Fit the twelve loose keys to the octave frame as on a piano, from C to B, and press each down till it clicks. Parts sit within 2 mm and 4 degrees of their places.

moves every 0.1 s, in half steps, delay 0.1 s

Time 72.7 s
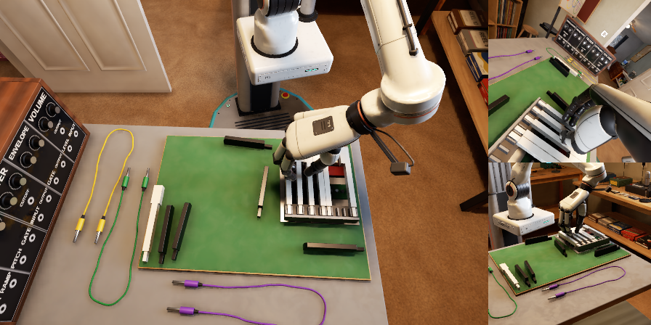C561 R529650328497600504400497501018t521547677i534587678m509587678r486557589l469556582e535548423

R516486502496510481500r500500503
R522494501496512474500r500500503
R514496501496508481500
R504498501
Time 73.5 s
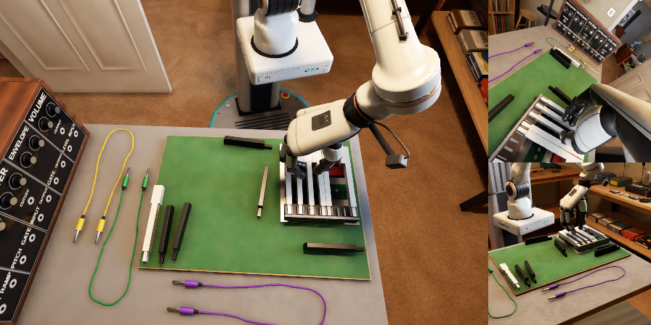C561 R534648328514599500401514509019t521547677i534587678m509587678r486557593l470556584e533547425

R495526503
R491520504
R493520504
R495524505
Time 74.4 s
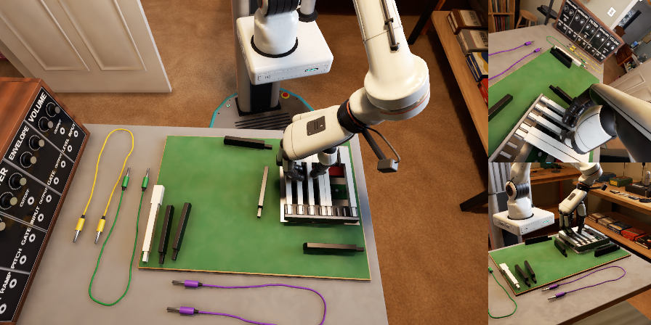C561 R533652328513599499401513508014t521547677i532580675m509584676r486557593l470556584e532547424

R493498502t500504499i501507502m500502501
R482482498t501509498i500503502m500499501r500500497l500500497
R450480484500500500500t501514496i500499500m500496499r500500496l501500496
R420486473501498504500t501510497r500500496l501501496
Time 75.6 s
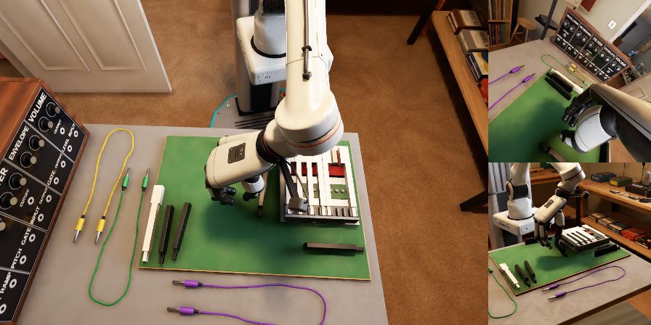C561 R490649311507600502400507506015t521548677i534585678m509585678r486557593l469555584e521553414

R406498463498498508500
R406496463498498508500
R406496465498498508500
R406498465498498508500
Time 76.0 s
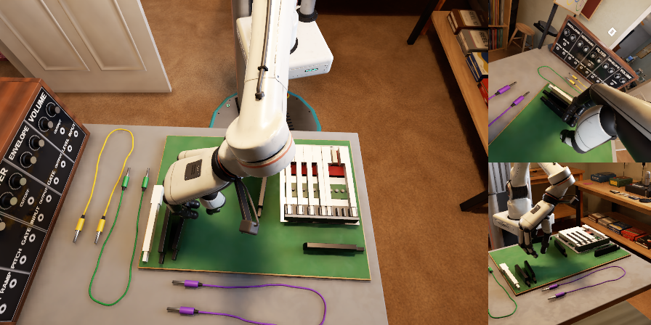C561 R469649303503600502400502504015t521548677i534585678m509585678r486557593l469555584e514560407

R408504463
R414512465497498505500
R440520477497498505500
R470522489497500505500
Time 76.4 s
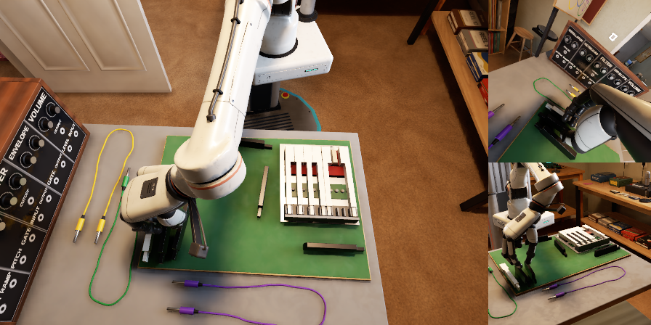C561 R450651295500600503400500503015t521548677i534585678m509585678r486557593l469555584e506570399

R493512496
R500502500
hold
hold
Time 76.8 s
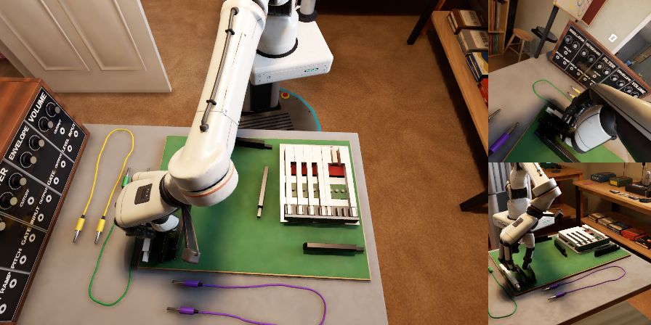C561 R447654294498600501400498503015t521548677i534585678m509585678r486557593l469555584e504573397

hold
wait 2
R503496503
hold
hold
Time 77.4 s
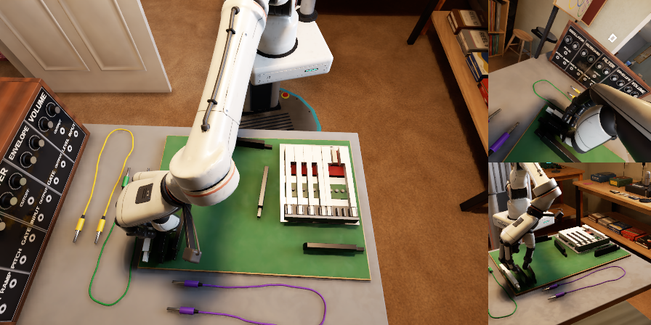C561 R448654294498600501400498503015t521548677i534585678m509585678r486557593l469555584e505572397

hold
R502506500500498500500
R502514500
R502520500
R502516500
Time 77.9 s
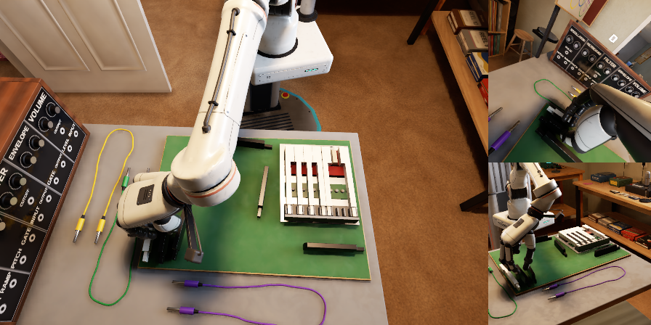C561 R448656294498600501400498502015t521548677i534585678m509585678r486557593l469555584e505573397

R501508502
R501502502
R501498502
hold
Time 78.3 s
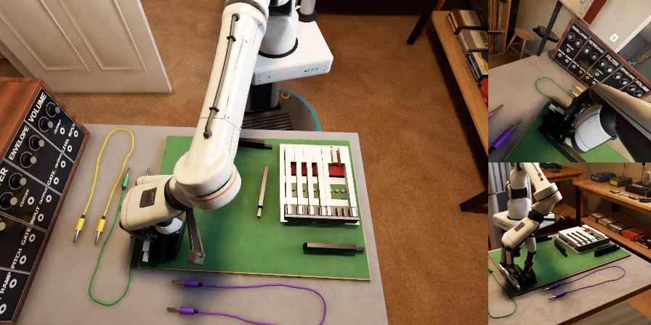C561 R448658294498600501400498502015t521548677i534585678m509585678r486557593l469555584e505573397

hold
Rt500503500i500497500m500498500
Rt500505500i500495500m500495500
Rt500505500i500495500
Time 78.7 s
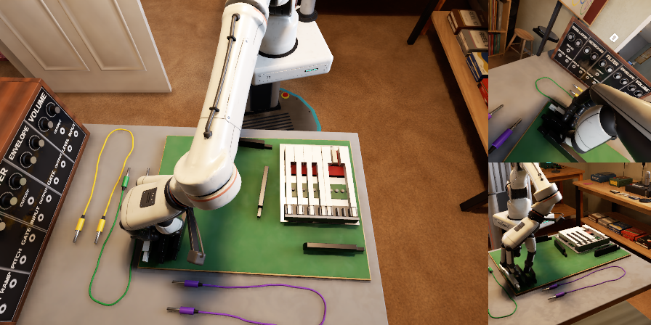C561 R448658294498600501400498502015t521549677i534585678m509585678r486557593l469555584e505573397

Rt500505500i500495500m500495500
Rt500502500i500499500m500499500
Rt501508497i499497498m500498498r499500499l501501499
Rt501514495i498495497m500496497r500500496l501501496
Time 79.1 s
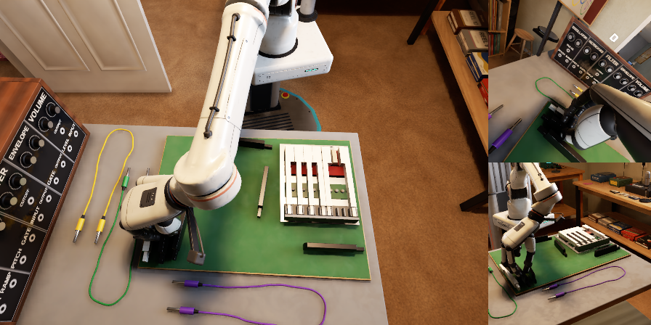C561 R448658294498600501400498502008t521551678i534581679m509580678r486557593l469555584e505573397

Rt502516494i498493497m500493496
Rm500493497r500500496l501501496
Rr500500496l501501496
Rt501513496r500500496
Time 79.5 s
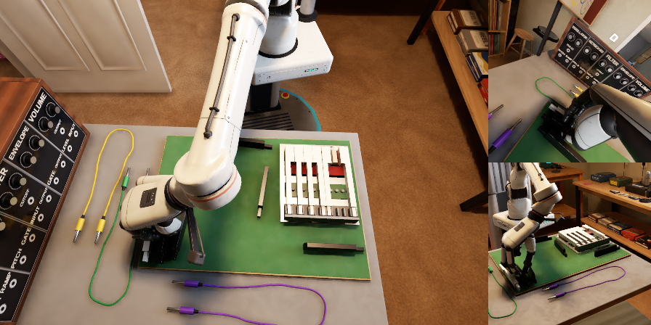C561 R448658294498600501400498502006t521553676i533581678m509581677r486557589l470556580e505573397

Rr500501496l500501497
Rr499501496l500501497
R500494502
R500472502r499501496l500501497
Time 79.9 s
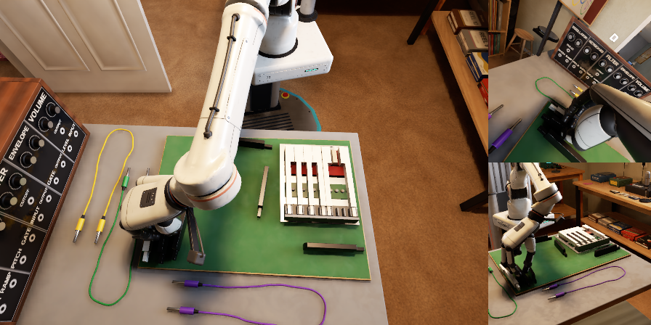C561 R448658294498600501400498502006t521553676i533581678m509581677r486558584l470558576e505573397

R505446503
R526426510500500498500
R552426517501500496500r500502499l500501499
R579452523504500493500
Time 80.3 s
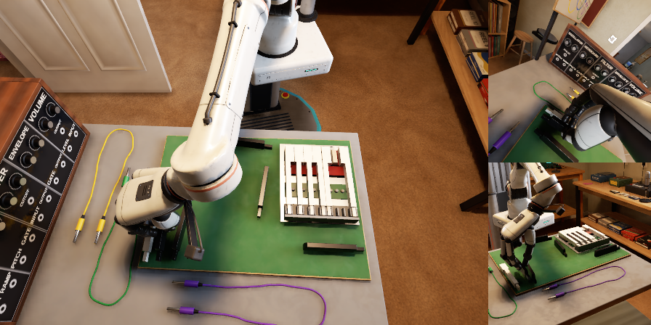C561 R450649294498600501400498502006t521553676i533581678m509581677r486558581l469559573e506570399

R598480530504500491500
R607498532504502491500r500502499
R609498534504502491500
R609500533506500491500
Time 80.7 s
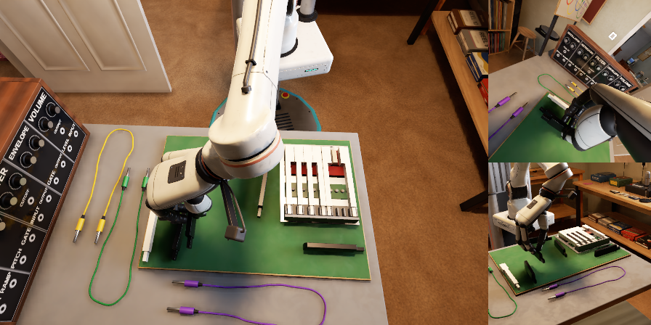C561 R470642300504600502400503503006t521553676i533581678m509581677r486560580l469560573e513562405

R609500533506500491500
R607500532505502489500
R605500534505502489500
R607500532505500489500
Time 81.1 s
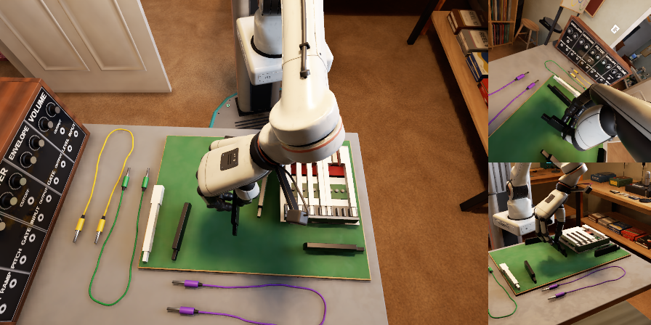C561 R493642307509599505400509504006t521553676i533581678m509581677r486561579l469560572e520557410

R607500532504500491500
R606500532505502489500
R607500532505502489500
R605502534505500489500
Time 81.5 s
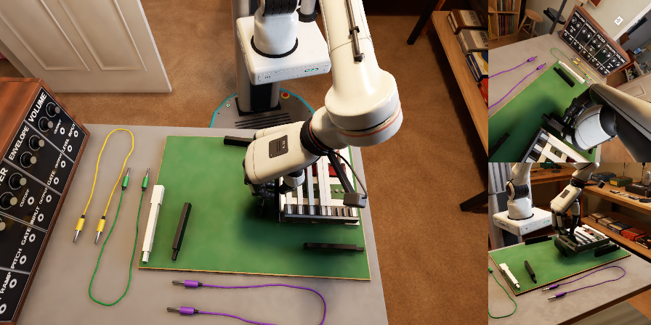C561 R516642313516598507401516505006t521553676i533581678m509581677r486561579l469560572e527554414

R604504531504500491500
R575508522504500493500
R542514514503500495500
R515512508
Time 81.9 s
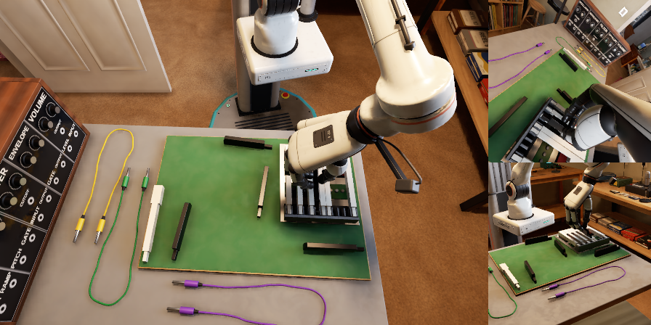C561 R537643319521597509402520505006t521553676i533581678m509581677r486561579l469560572e533553416

hold
hold
R498498501500500498500
hold
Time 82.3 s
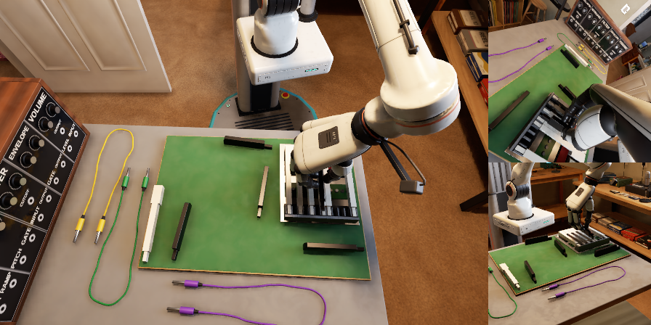C561 R539645320522597510403522506006t521553676i533581678m509581677r486561579l469560572e533553416

R493502502500500500500
R487508503500500502500
R485510501
R492510500500498502500
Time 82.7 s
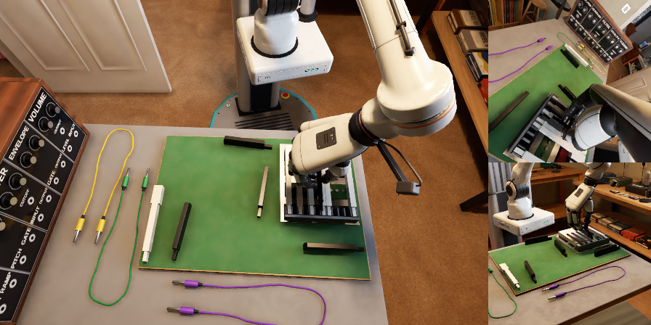C561 R538646320522597510403522506006t521553676i533581678m509581677r486561579l469560572e533553416

R499508498498498508500
R507506496499498514500
R512504495500498518500
R511504497499498520500
